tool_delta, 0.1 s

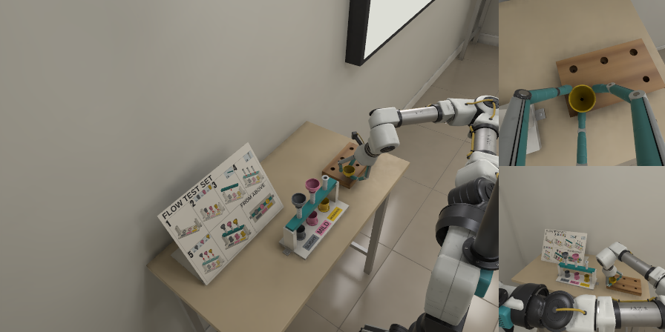R 276 1071 1036, -26 88 41, 97 24 9, 42, tips 0 -27 200, 24 14 200, -25 14 200. Base. Camera 1133, -8 69 72, 99 11 0

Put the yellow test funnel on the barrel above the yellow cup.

R501500498500500500485t500500499i497498499m503499500 B500500500
